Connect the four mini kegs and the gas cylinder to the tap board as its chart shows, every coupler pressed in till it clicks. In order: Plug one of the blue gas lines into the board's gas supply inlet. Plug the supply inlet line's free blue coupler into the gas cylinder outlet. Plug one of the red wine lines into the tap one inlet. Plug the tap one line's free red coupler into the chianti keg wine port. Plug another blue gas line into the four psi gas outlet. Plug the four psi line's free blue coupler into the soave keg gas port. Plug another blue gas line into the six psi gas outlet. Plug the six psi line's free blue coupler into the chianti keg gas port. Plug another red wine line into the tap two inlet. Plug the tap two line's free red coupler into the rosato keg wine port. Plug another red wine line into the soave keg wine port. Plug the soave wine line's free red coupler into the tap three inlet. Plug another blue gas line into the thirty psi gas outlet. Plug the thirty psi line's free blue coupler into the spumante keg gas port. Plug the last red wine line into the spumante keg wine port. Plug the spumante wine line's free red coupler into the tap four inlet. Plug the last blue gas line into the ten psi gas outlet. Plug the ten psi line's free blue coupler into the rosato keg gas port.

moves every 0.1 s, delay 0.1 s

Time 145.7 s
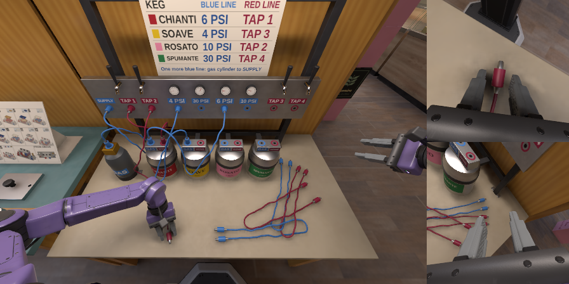C548 R617601331468564570545446571038e629583211 L455682286517588455406500466038e380602269 E501548

hold
L500500501500500500462
hold
hold
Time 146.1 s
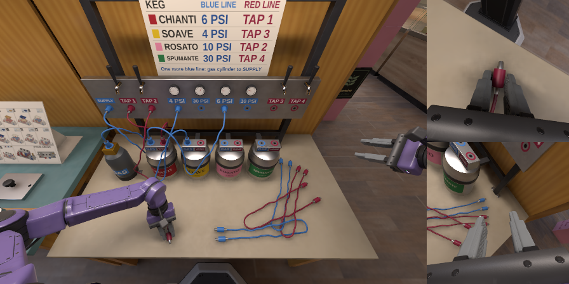C548 R617601331468564570545446571038e629583211 L455682286517588455406500466017e380602269 E501548

hold
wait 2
L500492499
L501483499
L502469499
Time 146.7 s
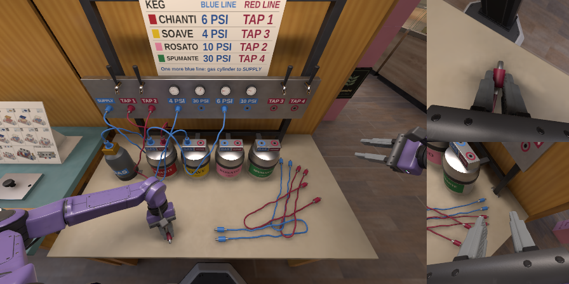C548 R617601331468564570545446571038e629583210 L455680286517588455406500466017e380602269 E501548

L505458499
L512445499501500498500e494486499
L519438500502500496500
L529437503505501492500
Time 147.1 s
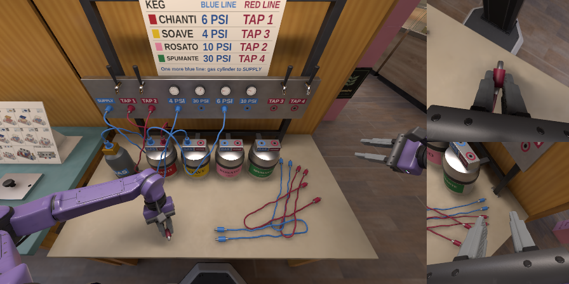C548 R617601331468564570545446571038e629583211 L457664286518588456406502466017e378597269 E501548

L536439506508501489500
L543443510511502487500
L547446513514502486500e511498517
L550450517516503487500e516501523
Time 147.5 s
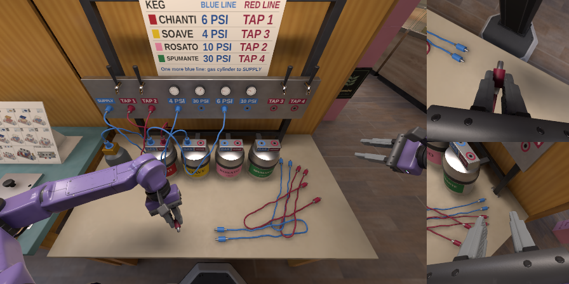C548 R617601331468564570545445571038e629583211 L470643288528589466407517468017e378592272 E501548

L551453520518504487500
L552458525521504489500
L553462529523504491500
L553466534525503493500
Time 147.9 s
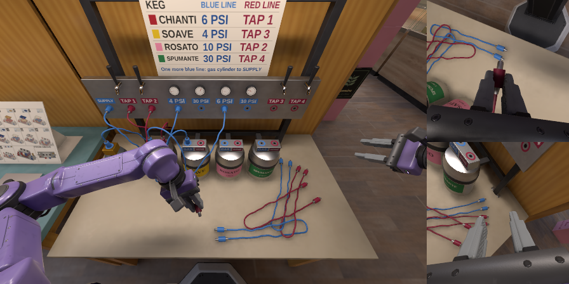C548 R617601331468564570545445571038e629583211 L491625297541590488410538481017e389591285 E501548

L551470538527503495500e540489534
L548476542529502498500e541486531
L545480545530501501500e541483528
L540484549531500504500
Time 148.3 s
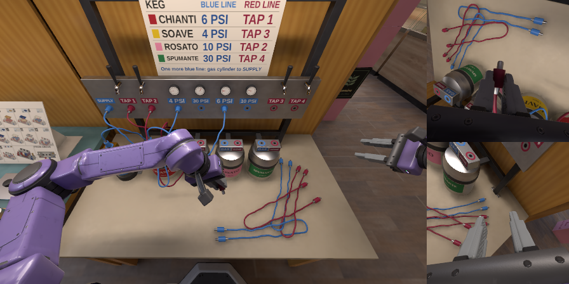C548 R617601331468564570545445571038e629583210 L509615312543588517410544498017e403586296 E501548

L536486552531499506500
L530489554532497508500
L525492554531495510500
L519495555531493512500e543475511
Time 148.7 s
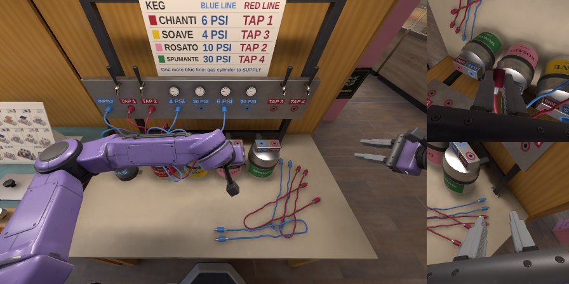C548 R617602331468564570545446571038e629583210 L519612328536581546407536510017e414579302 E501548

L515497555530491514500e543476508
L510501556529490516500e545479505
Re500499500 L506505555528490516500e546483502
L502511551523490515500e542495501
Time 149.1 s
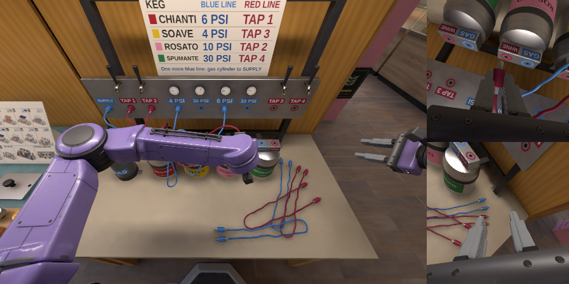C548 R617601331468564570545445571038e629582211 L525611350514561578401512508017e434568305 E501548

L499516544518492512500e535503500
L498519533511495507500
L499519523506498504500
L500513512
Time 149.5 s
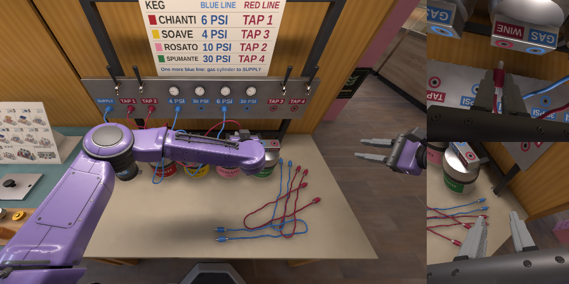C548 R617601331468564570545446571038e629582210 L525617363502548588400501501017e442569305 E501548

L499506505
hold
L499500500
hold
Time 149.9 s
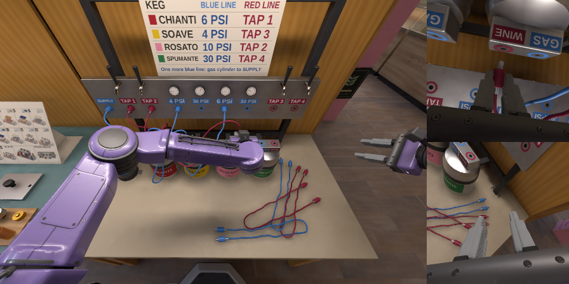C548 R617601331468564570545446571038e629582210 L525619365501547588400500501017e444571305 E501548

hold
hold
L500506500501499500500
L500510500
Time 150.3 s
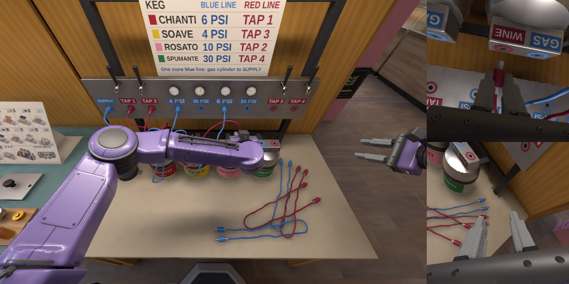C548 R617601331468564570545446571038e629582210 L525619365501547588400500501017e444572305 E501548

L501513500
L501510501501500500500
L500508501
L499506500
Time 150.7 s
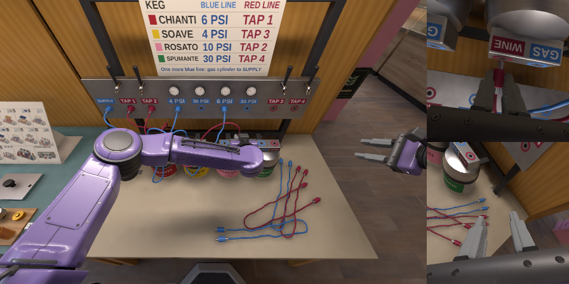C548 R617601331468564570545446571038e629582210 L525623365500546589400500500017e445574305 E501548

L499506499
L499506499
hold
hold
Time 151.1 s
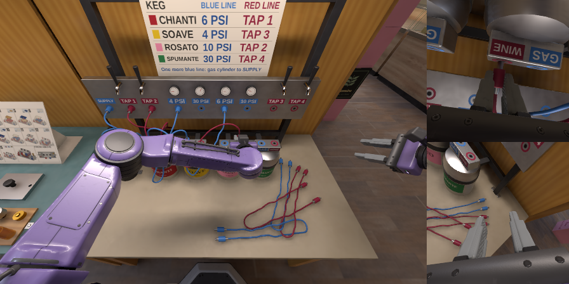C548 R617601331468564570545445571038e629582211 L525624366501544590400501500017e446574306 E501548

hold
L500502500
L500498500
L499498502
L499497503
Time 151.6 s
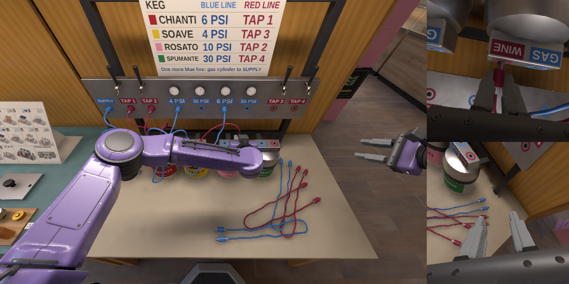C548 R617601331468564570545446571038e629582210 L525624365500546589400500500017e445573305 E501548

hold
L500500501
L500502500
L500505500
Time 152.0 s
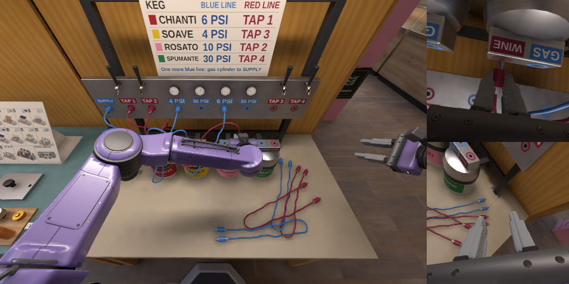C548 R617601331468564570545445571038e629582210 L525624366500546589400500500017e445574305 E501548

L500505500
L500506500
hold
L500506500
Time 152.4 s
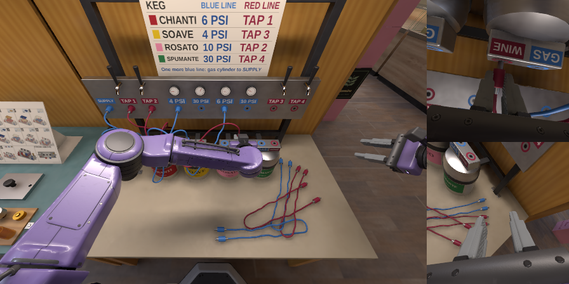C548 R617601331468564570545445571038e629582211 L525624366500544590400500500017e446574306 E501548

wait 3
L500502500
L500499500
L500498497e497501501
L500497494
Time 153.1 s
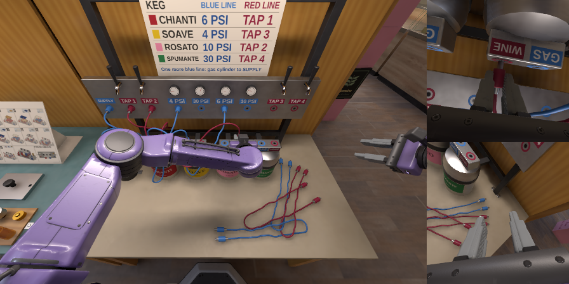C548 R617601331468564570545446571038e629582210 L525624366500546589400500500017e445574305 E501548

L499498494
L500499497
L500502500
L500505500
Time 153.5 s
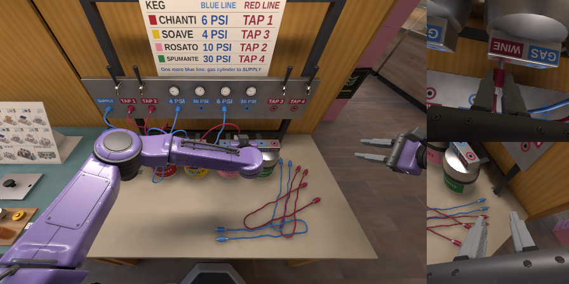C548 R617601331468564570545445571038e629582211 L525623364500546589400500500017e445574306 E501548

L500506500
L500505500
hold
L501503499
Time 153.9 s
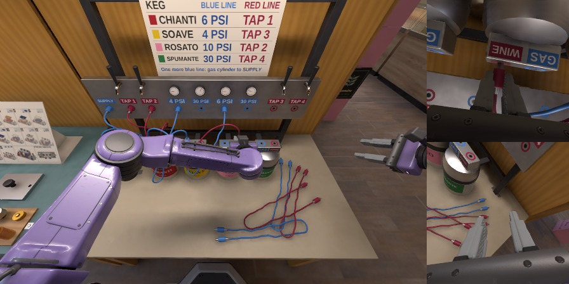C548 R617601331468564570545445571038e629582210 L525625365500545589400500500017e446575305 E501548

hold
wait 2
L500504500
L500506500498500500500
L500508501
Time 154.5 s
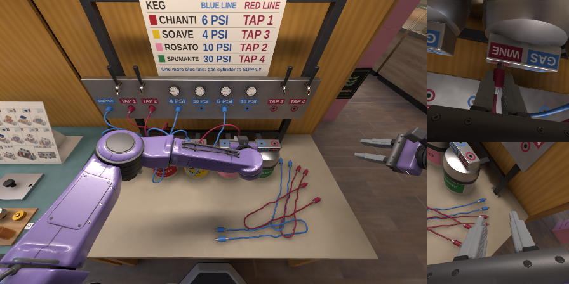C548 R617601331468564570545445571038e629582210 L525625365500545589400500500017e446575305 E501548

L500508501498500500500
L500510500498501500500
L499511501497501501500
L499513501496500501500
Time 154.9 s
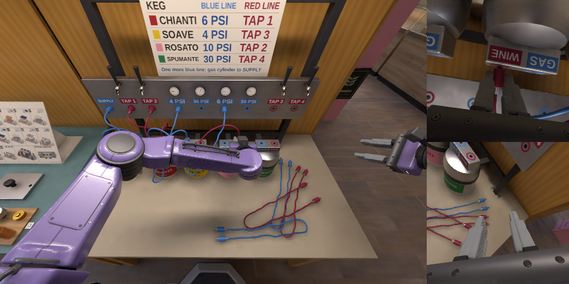C548 R617601331468564570545445571038e629582211 L525626365500545589400500500017e446576306 E501548

L499514501
hold
hold
L500506500498500500500
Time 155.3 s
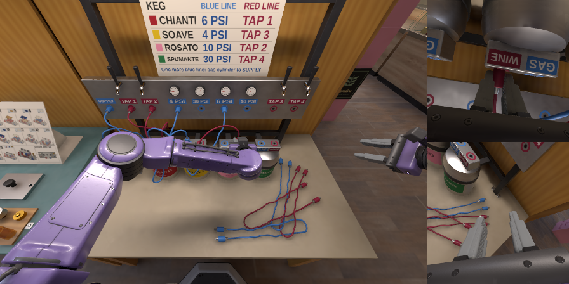C548 R617601331468564570545445571038e629582211 L525627366500546589400500500017e446576306 E501548

L500502500500500500500
L500501500
hold
hold
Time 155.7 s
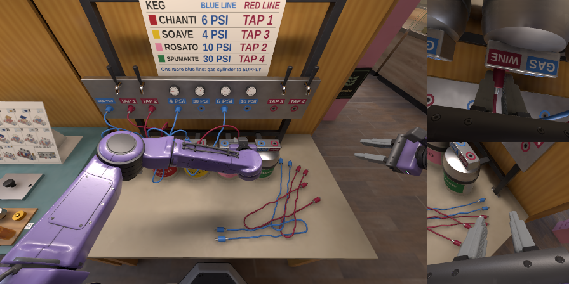C548 R617601331468564570545446571038e629582210 L525627365500546589400500500017e446575305 E501548

L500501500500500499521
hold
hold
hold
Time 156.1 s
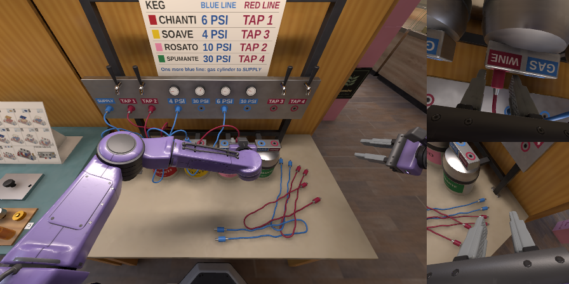C548 R617601331468564570545446571038e629582210 L525627365500546589400501500038e446576305 E501548

R499500500 L500499498
R498500502498502501500 L499498492
R496502504496505503500 L497495485
R495508505492511506500 L493489474e492488501
R494514506488516508500e503496511 L488482464e487480500
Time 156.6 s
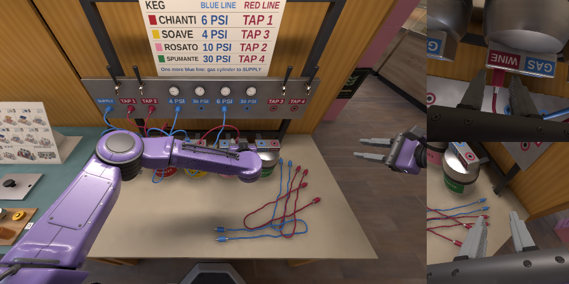C548 R616602332469566569549449571038e630581212 L524626361501546589400501500038e444573305 E501548

R493522506484521510500e504495515 L478474457498499500500e479472499
R492528507481525512500 L467471455496497498500e470470498
R492531507481529512500 L459474457490492494500
R492532507481531511500 L455482460484486490500
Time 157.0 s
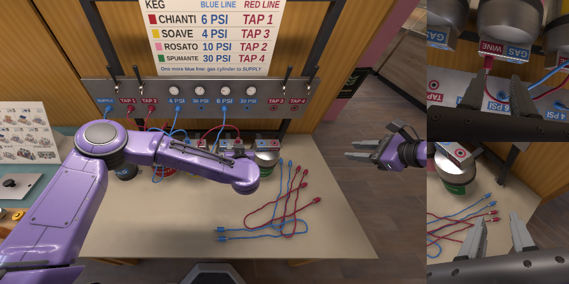C548 R614610334477575562573471562038e631578219 L516617346500549587400502499038e434563305 E501548

R492533506483531510500 L452488463479482488500
R493533506483532510500 L452489466478480487500
R493534505484533509500 L451490468479478487500e457504491
R493533504485534508500 L450489469480476487500e457505488
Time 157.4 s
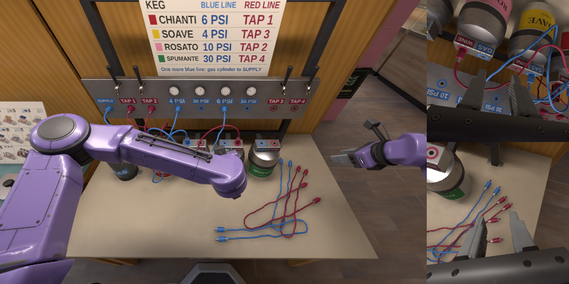C548 R611622337489586550594493533038e633576228 L499612333493569572404515476038e419562302 E501548

R493533503486534507500 L449489471482475488500e457506486
R493533503487534507500 L448487472483474488500e456504482
R492532502488535506500 L446486475485474489500e455505478
R493533502489535505500 L444486478486473490500e454505474
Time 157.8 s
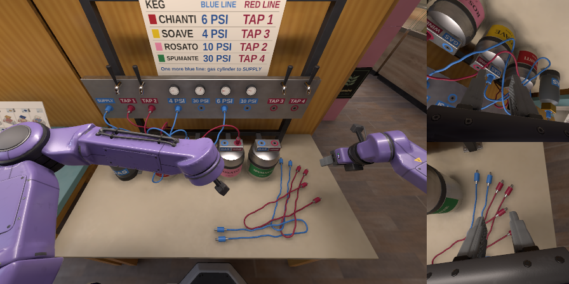C548 R609633338498592538600504497038e633575236 L483608323487583555416520449038e407563298 E501548

R492533501489536504500 L442485481488472490500e454506469
R493533501490536503500 L441485483490472491500
R493534500491536503500 L440485486492472491500
R494534500492535502500 L439486489493472492500
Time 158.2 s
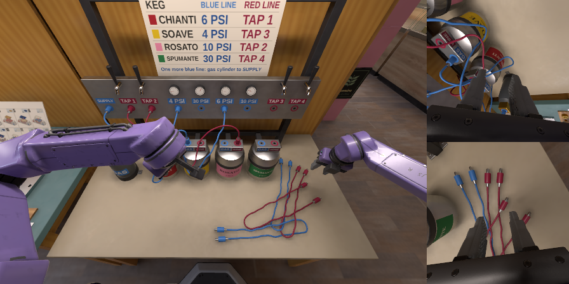C548 R606646338507597522585505448038e630575251 L460602315483592535445520419038e385566283 E501548

R495533499494532501500 L437487492494472492500
R496531498495528500500 L435488495495473493500
R497526498496521500500 L434490499497474493500
R499521498497515500500 L433492502498475493500
